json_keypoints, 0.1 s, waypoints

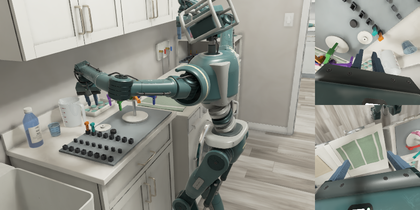R 345 -331 418, 0 0 -100, 0 100 0, 110. L 515 343 189, 19 -31 -93, 84 55 -1, 26. Base. Camera -471 1254 680, 51 -77 -37, -85 -53 -6
{"right": {"points": [345.2, -331.1, 538.4, 345.2, -395.9, 418.4, 345.3, -265.9, 418.5]}, "left": {"points": [492.2, 380.0, 300.7, 534.5, 355.6, 188.7, 496.2, 330.6, 189.0]}, "base": [0.0, 0.0, 0.000]}

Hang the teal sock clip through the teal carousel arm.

{"right": {"points": [346.0, -330.9, 538.4, 345.9, -395.8, 418.3, 346.0, -265.8, 418.4]}, "left": {"points": [516.9, 408.6, 242.3, 547.8, 362.2, 133.7, 502.6, 355.0, 133.5]}, "base": [0.2, -0.4, 0.000]}
